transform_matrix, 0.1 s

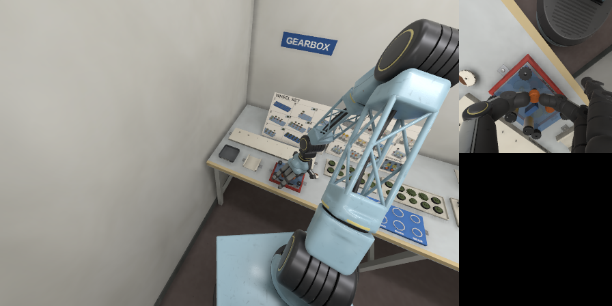R 531 -183 53, -1 4 -100, -28 96 4, 14, tips 0 -21 158, 30 96 176, 0 16 159, -30 103 173. Base. Camera 16 199 930, 63 -3 -78, -5 -100 0
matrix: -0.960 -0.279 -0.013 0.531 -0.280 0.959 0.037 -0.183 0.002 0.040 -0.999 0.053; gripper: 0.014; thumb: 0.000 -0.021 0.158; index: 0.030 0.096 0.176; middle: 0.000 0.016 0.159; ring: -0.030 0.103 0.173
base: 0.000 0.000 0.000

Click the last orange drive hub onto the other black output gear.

matrix: -0.960 -0.280 -0.013 0.530 -0.280 0.959 0.037 -0.182 0.003 0.039 -0.999 0.048; gripper: 0.000; thumb: 0.000 -0.007 0.150; middle: 0.000 -0.006 0.146; ring: -0.030 0.108 0.170
